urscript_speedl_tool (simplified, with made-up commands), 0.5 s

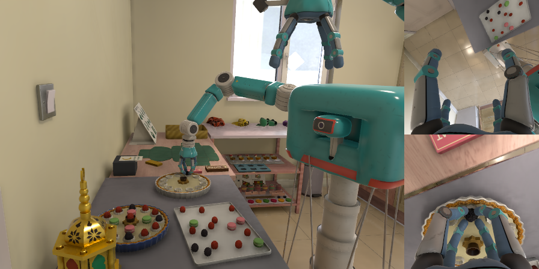R -57 465 1282, -1 100 0, 55 0 -84, 21, tips 0 -18 123, 16 0 124, 0 17 124, -19 0 123. L 190 -24 544, 0 100 0, -48 0 88, 126, tips 0 73 123, 73 0 123, 0 -73 123, -73 0 123. Base. Camera 1272, 1 21 98, 100 -2 0

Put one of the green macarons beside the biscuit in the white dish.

right: speedl(in_tool([-0.016, 0.030, -0.054, 0.00, 0.00, 0.00]), a=5)
right: rq_move(159)
right: set_thumb([0.000, -0.022, 0.000])
right: set_index([0.025, 0.000, -0.002])
right: set_middle([0.000, 0.023, -0.002])
right: set_ring([-0.020, 0.000, 0.000])
left: speedl(in_tool([0.000, 0.000, 0.000, 0.00, 0.00, 0.00]), a=5)
left: rq_move(0)
left: set_thumb([0.000, 0.000, 0.000])
left: set_index([0.000, 0.000, 0.000])
left: set_middle([0.000, 0.000, 0.000])
left: set_ring([0.000, 0.000, 0.000])
set_base([0.000, 0.000, 0.000])
